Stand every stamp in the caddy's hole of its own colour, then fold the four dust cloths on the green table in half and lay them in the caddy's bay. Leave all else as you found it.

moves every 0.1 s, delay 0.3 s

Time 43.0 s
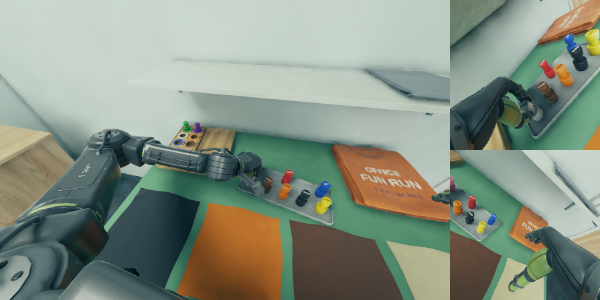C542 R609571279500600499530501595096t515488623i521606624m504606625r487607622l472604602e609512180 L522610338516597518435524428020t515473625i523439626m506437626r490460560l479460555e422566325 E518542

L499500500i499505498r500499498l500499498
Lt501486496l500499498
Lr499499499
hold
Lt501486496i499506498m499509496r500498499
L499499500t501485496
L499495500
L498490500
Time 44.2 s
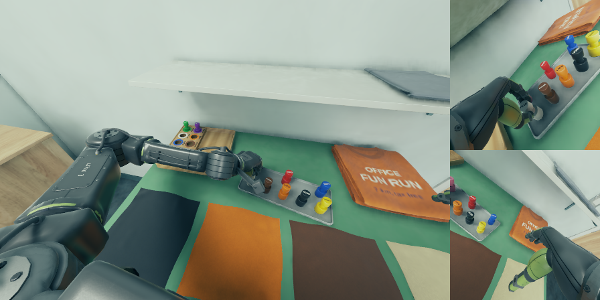C542 R609571279500600499530501595096t515488623i521606624m504606625r487607622l472604602e609512180 L522608338516597518435524428020t515473624i523439625m506438625r490457556l478458551e422564325 E518542

L471492515501494499500
L467496517501494499500
L467497521501493499500
L469498524501493500500e477494487
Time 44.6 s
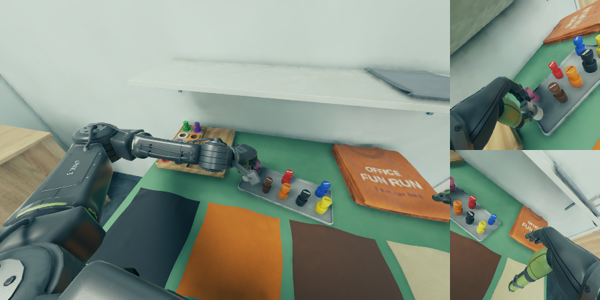C542 R609571279500600499530501595096t515488623i521606624m504606625r487607622l472604602e609512180 L515603342516597519439525425020t515473624i523439625m506438625r490457556l478458551e414560322 E518542

L472499527500494500500
L473499528500494500500
L473500528501494500500t500484496
L473499529502494499500
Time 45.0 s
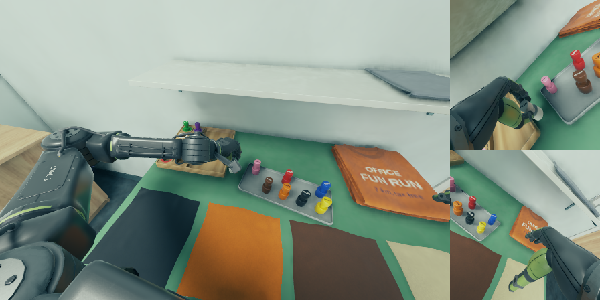C542 R610571279500600499530501595096t515488623i521606624m504606625r487607622l472604602e609512180 L503602350515596522446527420020t515473624i523439625m506438625r490457556l478458551e406560317 E518542

L473499529501494499500
L474500528501494500500
L474500528501494500500
L473499529501494499500e493496494
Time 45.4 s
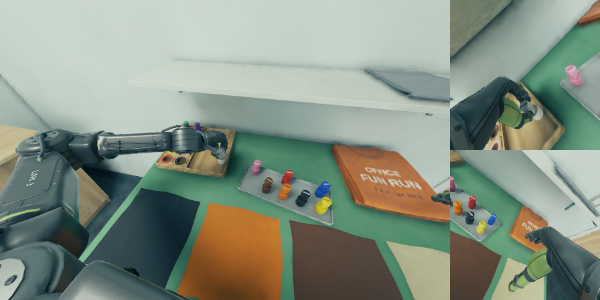C542 R610571279500600499530501595096t515488623i521606624m504606625r487607622l472604602e609512180 L490603364513596525455528415020t515473624i523439625m506438625r490457556l478458551e397559311 E518542

L473499529501493499500
L473499528501494500500
L472499527500494500500
L471499527499494500500
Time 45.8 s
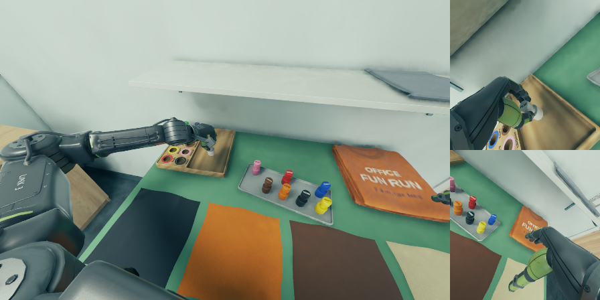C542 R609571279500600499530501595096t515488623i521606624m504606625r487607622l472604602e609512180 L478602377512596527463529412020t515473624i523440625m506438625r490457556l478458551e394558308 E518542

L472499526499494500500
L472499526499494501500
L472500527499494501500
L472500526499494500500e502497502
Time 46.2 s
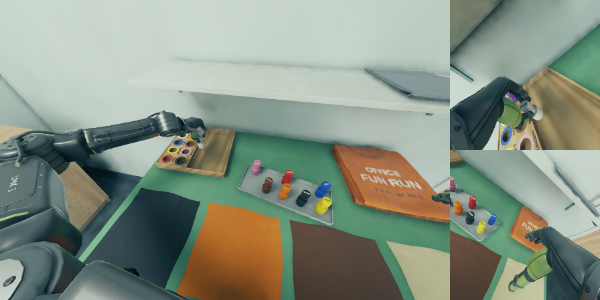C542 R610571279500600499530501595096t515488623i521606624m504606625r487607622l472604602e609512180 L465603389509596527471528409020t515473624i523440625m506438625r490457556l478458551e393558307 E518542

L473499525500494500500e503496503
L474498524500495500500
L477500521499496501500
L480499518499496501500t499484496m500509496
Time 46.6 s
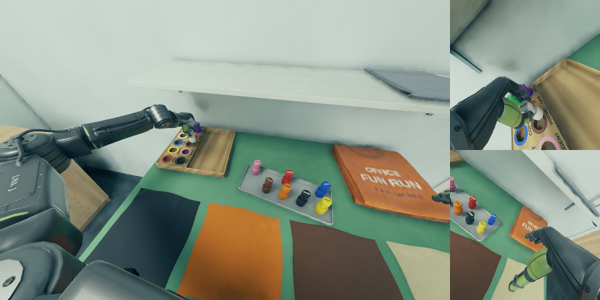C542 R610571279500600499530501595096t515488623i521606624m504606625r487607622l472604602e609512180 L453603400506597525479526406020t515473624i523440625m506438625r490457556l478458551e394557308 E518542

L484499515500496500500
L487499512500497500500
L490499508500498500500
L493498506
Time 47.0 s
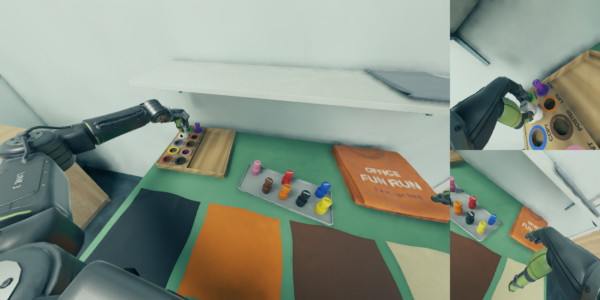C542 R610572279500600499530501595096t515488623i521606624m504606625r487607622l472604602e609512180 L443604409504597524485525404020t514473624i523440625m506438625r490457556l478458551e396557310 E518542

L497499503500499500500
L499499500
hold
hold
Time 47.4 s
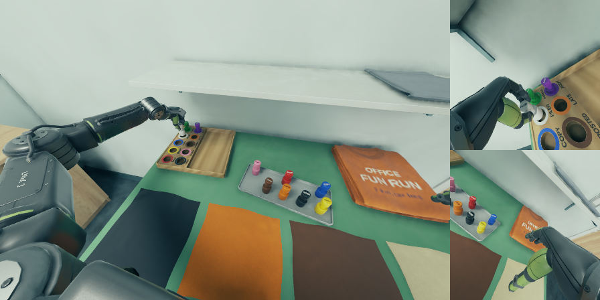C542 R610572279500600499530501595096t515488623i521606624m504606625r487607622l472604602e609512180 L439604412504597524487524404020t514473625i523440625m506438625r490457556l478458551e397557311 E518542

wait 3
L501498499
hold
Lt502484496m500510496
hold
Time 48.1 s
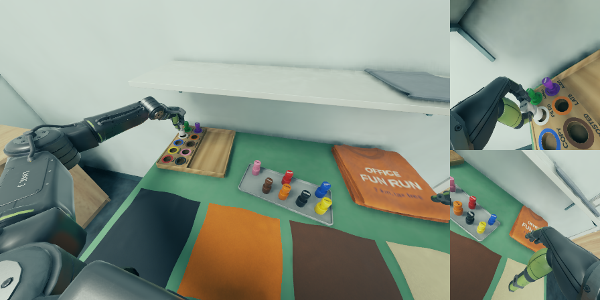C542 R610572279500600499530501595096t515488623i521606624m504606625r487607622l472604602e609512180 L439604412503597524488524404020t514473625i523440625m506438625r490457556l478458551e397557311 E518542

hold
L501500500499500501500
L502501500498500502500
L503501501497500502500
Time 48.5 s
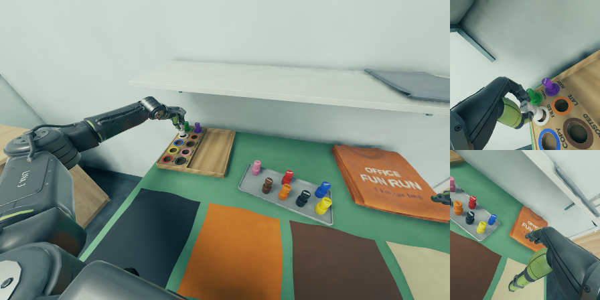C542 R610572279500600499530501595096t515488623i521606624m504606625r487607622l472604602e609512180 L439603412503597524488524404020t515474625i523440625m507438625r490457556l478458551e397557311 E518542

L503501502496500502500
L502501501497500502500
L500501500
L500501500
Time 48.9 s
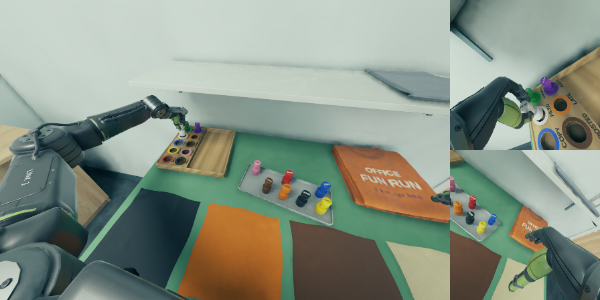C542 R610572279500600499530501595096t515488623i521606624m504606625r487607622l472604602e609512180 L440604413501598520487520403020t515474625i523440625m507438625r490457556l478458551e399557312 E518542

L500502499
L500502499
L500502499
L500503499
